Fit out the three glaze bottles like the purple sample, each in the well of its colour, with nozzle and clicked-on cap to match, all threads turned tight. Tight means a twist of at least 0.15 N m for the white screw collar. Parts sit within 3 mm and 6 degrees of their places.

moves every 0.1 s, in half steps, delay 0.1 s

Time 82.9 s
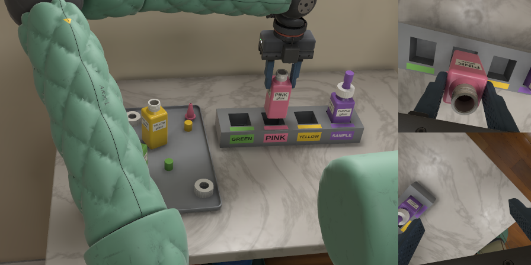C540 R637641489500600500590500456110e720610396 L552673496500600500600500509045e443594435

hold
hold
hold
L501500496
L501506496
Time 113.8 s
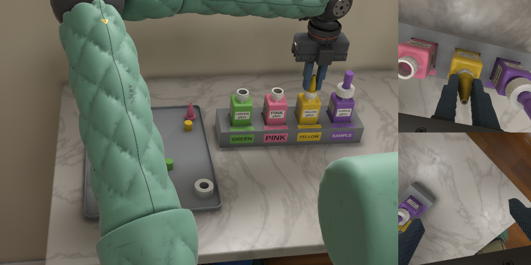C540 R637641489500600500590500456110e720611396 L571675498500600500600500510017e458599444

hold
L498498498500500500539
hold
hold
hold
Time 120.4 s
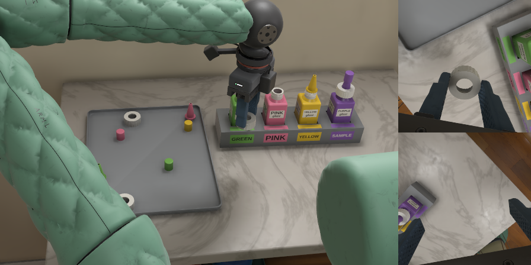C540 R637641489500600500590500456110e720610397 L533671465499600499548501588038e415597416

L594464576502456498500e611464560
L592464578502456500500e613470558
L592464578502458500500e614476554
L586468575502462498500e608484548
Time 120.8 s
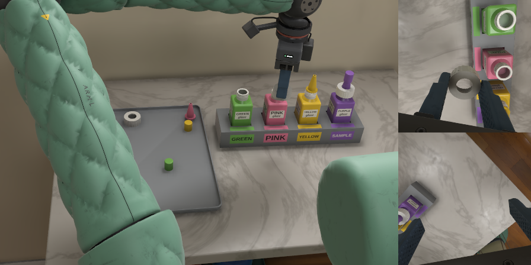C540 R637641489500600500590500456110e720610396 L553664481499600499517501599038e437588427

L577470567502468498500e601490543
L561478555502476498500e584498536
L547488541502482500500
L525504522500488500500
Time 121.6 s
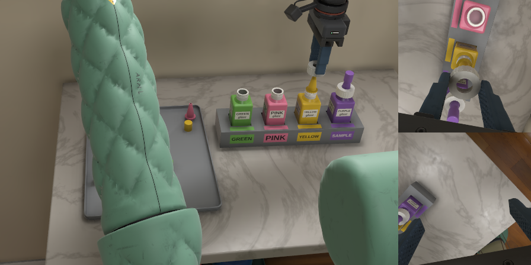C540 R637641489500600500590500456110e720610396 L572661498500600499491501600038e461584437

L498498498
hold
hold
L494498497
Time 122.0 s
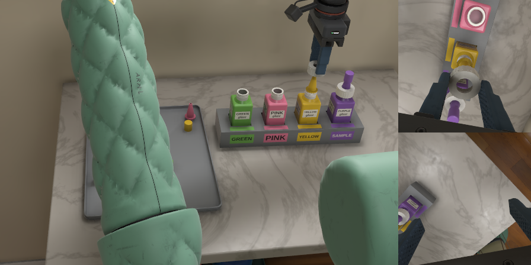C540 R637641488500600500590500456110e720610396 L572661498500600499491501600038e461584437

L492498497
hold
hold
hold
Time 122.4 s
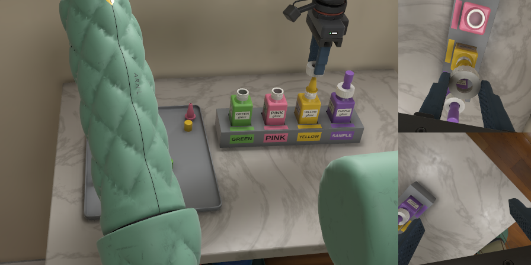C540 R637641489500600500590500456110e720610396 L571661497500600499491501600038e461584437

L498500498
L496508497
L496526497
L498542498
L498548498e513524520
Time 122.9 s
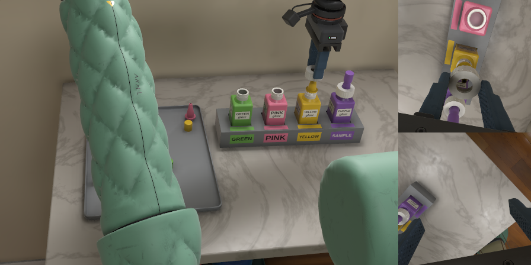C540 R637641488500600500590500456110e720610396 L571665497500600499491501600038e461585438

L498540498
L498530498
L498524498502508500500
L496512497502548500500
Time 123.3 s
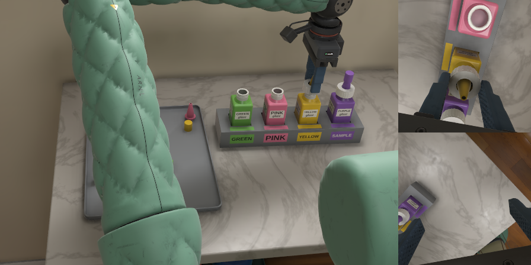C540 R637641489500600500590500456110e720610396 L571674497500600499491501600038e461588440

L496502497500590500500e494548525
L498502500498610500500
L498502500498616500500e496552526
L498502500500618500500
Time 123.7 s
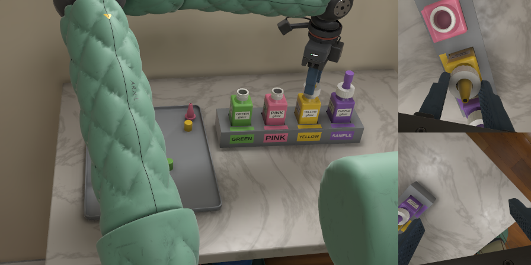C540 R637641488500600500590500456110e720610396 L571675497500600500553500585038e459595443

L498502500500616500500e499550524
L498502500500618500500
L498502500500616500500e501546520
L498502500500620500500
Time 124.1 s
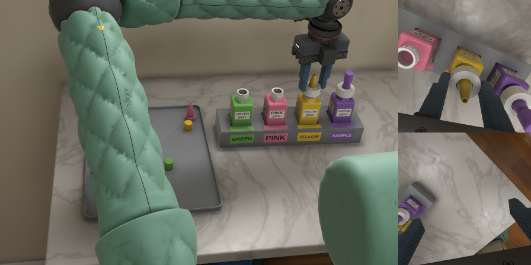C540 R637641488500600500590500456110e720610396 L571675497500600500599500517038e456603446

L498502498500618500500e501544518
L498502498500614500500
L498502498500616500500e504540517
L498502500500620500500
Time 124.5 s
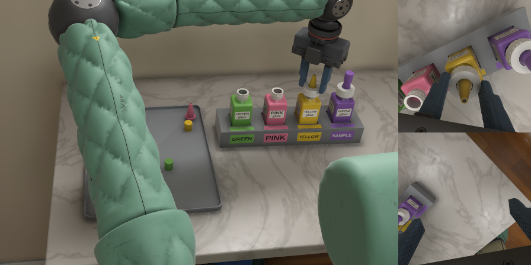C540 R637641489500600500590500456110e720610396 L571675497500600500577500437038e454611448

L498502500502618500500e506540517
L498502498502614500500
L498502498502616500500e506534513
L496502499500612500500
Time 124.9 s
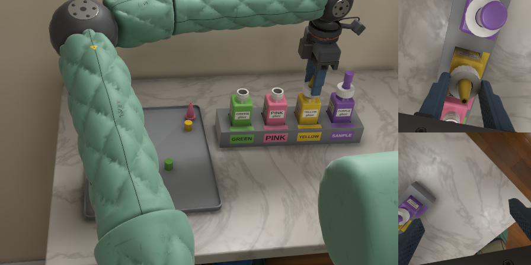C540 R637641488500600500590500456110e720610396 L571675497500600500504500400038e453617450

L496502499500612500500e505530511
L496502499502610500500
L498502498502612500500e507530511
L498502500500612500500
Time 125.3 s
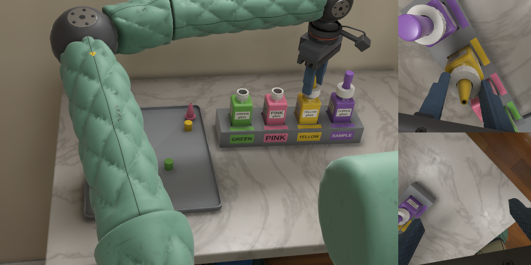C540 R637641488500600500590500456110e720610396 L571675497500600500430500429038e453622452

L498502500500612500500e507532511
L496502499500612498500
L496502497500612498500e505530509
L496502499500610500500
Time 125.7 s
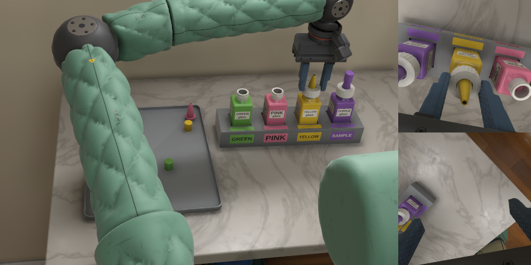C540 R637641489500600500590500456110e720610396 L571675497500600500400500504038e453627453

L498502500500610500500e509528509
L496502499500610500500
L496502499500602498500e505524507
L496502499500564498500
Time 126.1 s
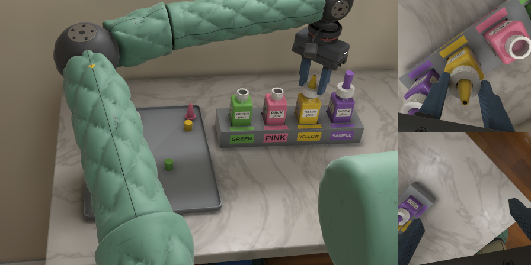C540 R637641489500600500590500456110e720610396 L571675497500600500433500574038e453631454

L498502498500522500500
hold
hold
L496508499500500500510
L496514499500492500500
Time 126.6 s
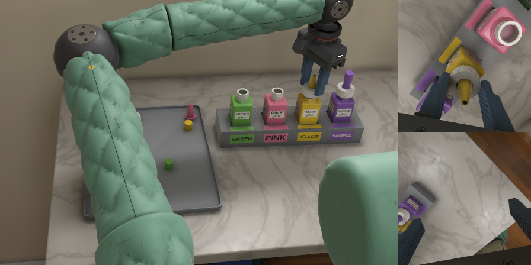C540 R637641489500600500590500456110e720610396 L571675497500600500447500585038e453632454

L496514499500454500500
L498514500500412500500e508502503
L498498498500390500500e510488501
L499492496500386500500
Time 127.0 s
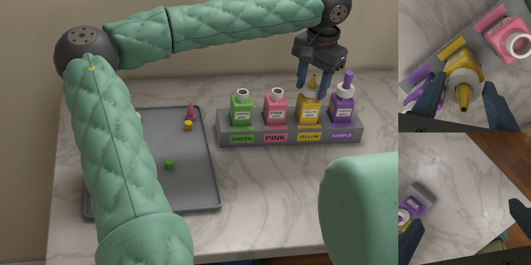C540 R637641489500600500590500456110e720610396 L571678498500600500423500564048e453632454

L499494496500388498500e510488501
L498496498500384498500
L498496498500386500500e510490501
L498498498500386500500e510484499
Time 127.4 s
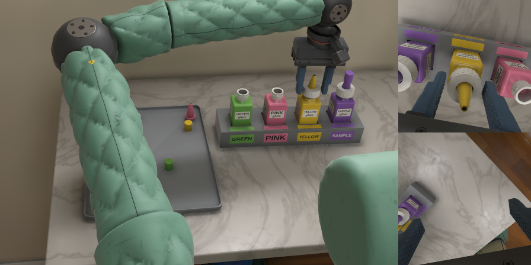C540 R637640488500600500590500456110e720610396 L571677497500600500401500484048e452628453

L498498498500386500500
L498498500500388500500e514488502
L498496500500386500500
L498496498500386500500e512482500
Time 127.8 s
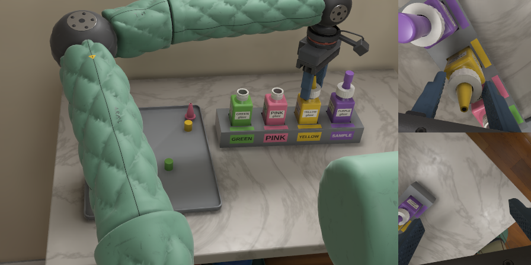C540 R637641489500600500590500456110e720610396 L571678497500600500446500416048e453623452

L498496498500386500500
L498496500500388500500e514482500
L498498500500388500500
L496496497500386500500e514478498
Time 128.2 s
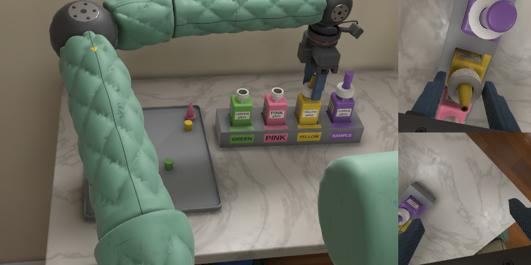C540 R637641488500600500590500456110e720610396 L571678497500600500526500403048e453618451

L496498497500386500500
L498496498500384500500e514480498
L498498498500386500500
L498496498500394500500e514480498
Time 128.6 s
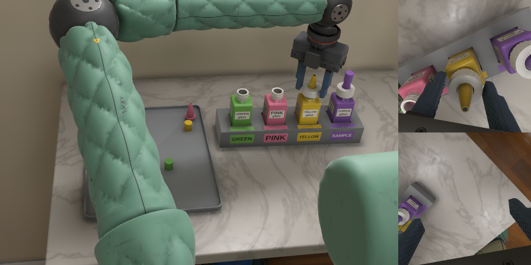C540 R637641488500600500590500456110e720610396 L571678497500600500590500456048e454612449

L496498499500430500500
hold
hold
hold
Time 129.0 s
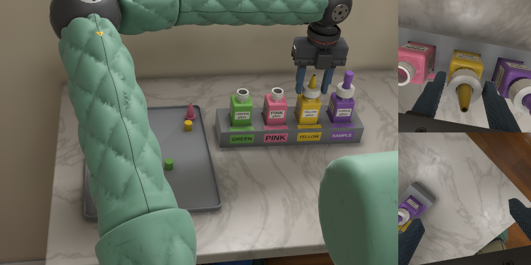C540 R637641488500600500590500456110e720610396 L571678498500600500600500505048e455608448

L498496498
hold
L499494496
hold
L498496498
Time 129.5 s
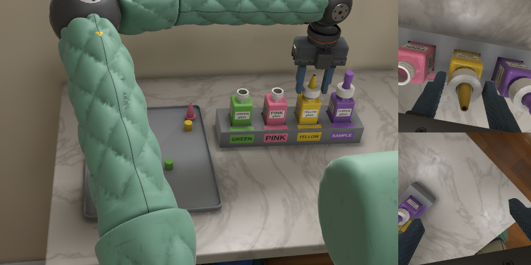C540 R637641489500600500590500456110e720610396 L571677497500600500600500505048e455608448

hold
hold
L498498498500500500486
hold
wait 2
